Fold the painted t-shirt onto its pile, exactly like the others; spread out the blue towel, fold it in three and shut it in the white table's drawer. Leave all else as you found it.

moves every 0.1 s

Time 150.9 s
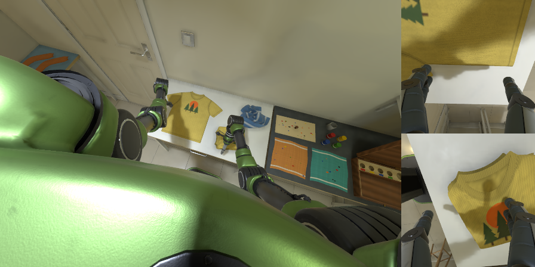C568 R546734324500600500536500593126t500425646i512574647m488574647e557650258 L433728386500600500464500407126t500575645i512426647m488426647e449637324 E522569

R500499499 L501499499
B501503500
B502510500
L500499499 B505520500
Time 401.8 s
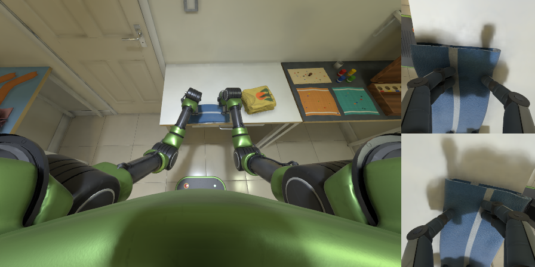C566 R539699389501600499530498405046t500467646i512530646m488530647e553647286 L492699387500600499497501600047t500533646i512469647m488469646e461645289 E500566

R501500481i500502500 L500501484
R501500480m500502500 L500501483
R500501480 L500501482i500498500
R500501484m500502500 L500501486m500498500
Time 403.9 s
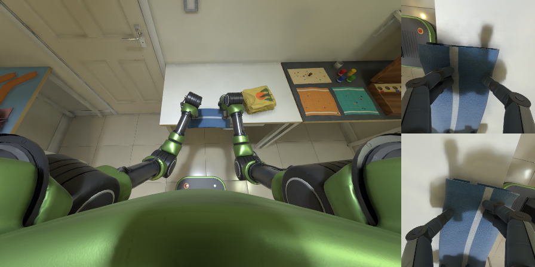C566 R539697379501600498530498405051t500466646i512534647m488534647e554650278 L492697378500600498497502600050t500534645i512466647m488466647e460648282 E500566

R505476499 L496476498
R510474498 L491474498
R515471498 L487471496
R520468497 L482468496
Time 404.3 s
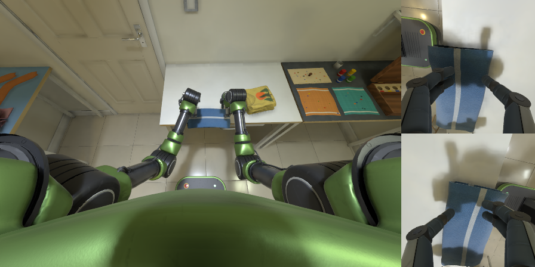C566 R542689379501600498530498405050t500466646i512533647m488533647e554650278 L490689378501600499497501600050t500534645i512467647m488467647e459648282 E500566

R522466497 L480467495
R518474497 L484475496
L490485497
hold
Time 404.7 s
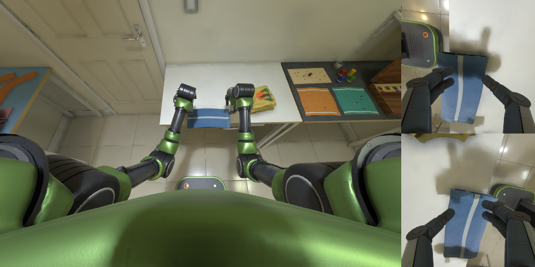C566 R547681379501600498530498405049t500466646i512533647m488533647e556650280 L485681377501600499497501600050t500534645i512467647m488467647e458648281 E500566

hold
hold
hold
B495500501
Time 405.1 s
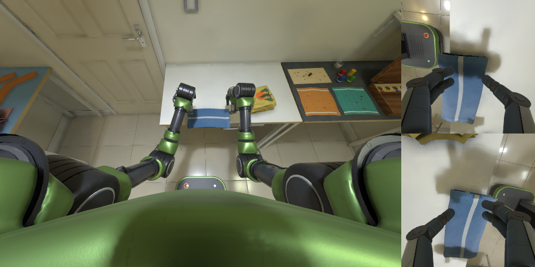C566 R548680378501600498530498405049t500466646i512533647m488533647e556650280 L484680377500600498497502600050t500534645i512467647m488467647e457648281 E500566

B483500503
B468500505
B457500507
L500496494 B457500507
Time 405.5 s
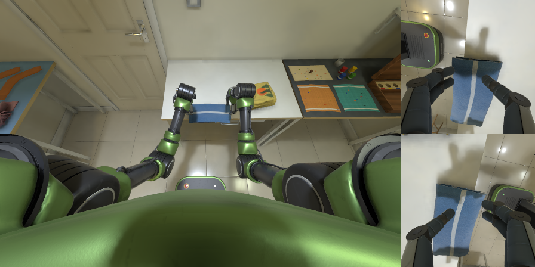C566 R548680377501600498530498405049t500466646i512533647m488533647e556650281 L484680376500600498497502600050t500534645i512467647m488467647e458648282 E500566

L500498497 B467500505
hold
hold
hold
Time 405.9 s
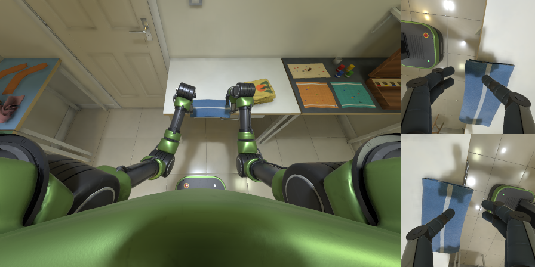C565 R548680379501600498530498405049t500466646i512533647m488533647e556650281 L484680378500600499497501600050t500534645i512467647m488467647e458648283 E500566

hold
hold
hold
hold
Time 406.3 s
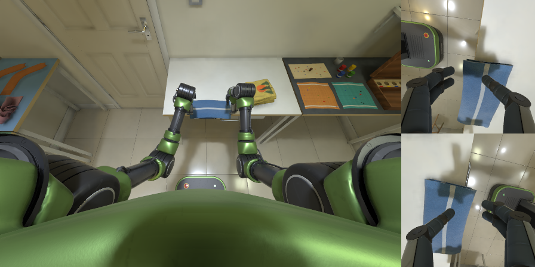C566 R548680378501600499530498405049t500466646i512533647m488533647e556650280 L484680377500600499497501600050t500534645i512467647m488467647e458648282 E500566

hold
hold
hold
hold
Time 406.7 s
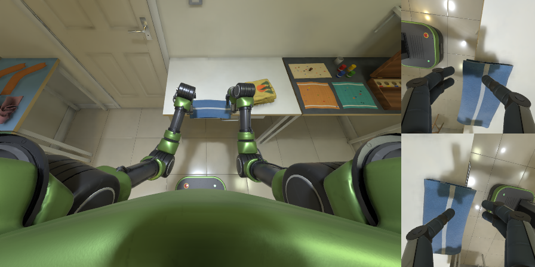C566 R548680378501600498530498405049t500466646i512533647m488533647e556650280 L484680377500600498497502600050t500534645i512467647m488467647e458648281 E500566

hold
hold
hold
R500500498500499499500t500506500i500495500m500495500 L500500499500499499500
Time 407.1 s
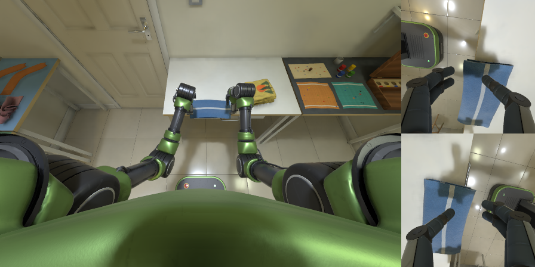C566 R548680378501600498530498405049t500467646i512533647m488533647e556650280 L484680377500600498497502600050t500534645i512467647m488467647e458648282 E500566

R501500497501497498500 L500500499500497498500
R502500494502495495500t500506500i500495500m500495500 L500499498499494495500
R503500490502492493500t500504500i500495500m500495500 L500499497499491492500
R504501486503489490500t500504499i500498500m500498500 L500499496498488489500
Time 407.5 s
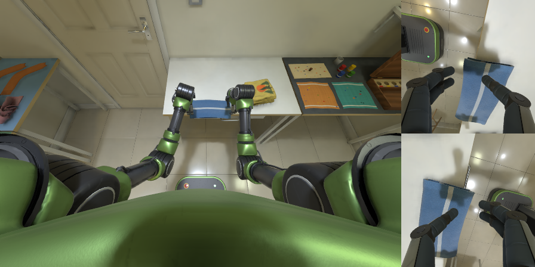C566 R549680377506600500535498406037t500473646i512527647m488527647e555650278 L485680377506600498490503600050t500534645i512467647m488467647e457648281 E500566

R505501484504486488500t500509497i500494498m500494498 L500500495498485487500
R506503482504484486500t500503499i500498500m500499500 L500501494497482485500
R506504482504483485500t500498500m500499500 L500501494497481484500
R506506481504482484500m500500501 L501501494497480484500
